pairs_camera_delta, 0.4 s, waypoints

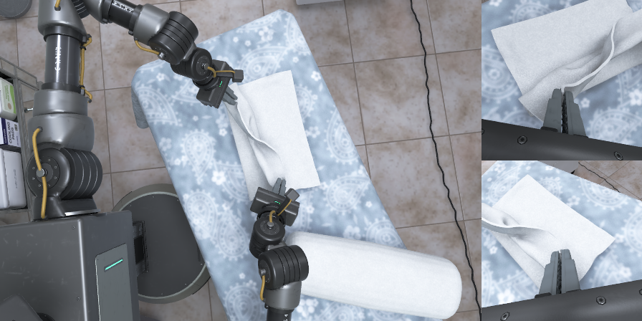R 107 64 951, 24 -53 81, 93 36 -4, 3. L -25 -171 984, 42 26 87, -37 92 -9, 4. Camera 1872, 0 -9 -100

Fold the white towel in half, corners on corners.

R: position x=-90 y=+26 z=-29 rotation rx=-0.8 ry=-1.8 rz=-15.8 grip=-2 | L: position x=-63 y=-31 z=-18 rotation rx=+0.9 ry=-0.4 rz=+7.9 grip=-4
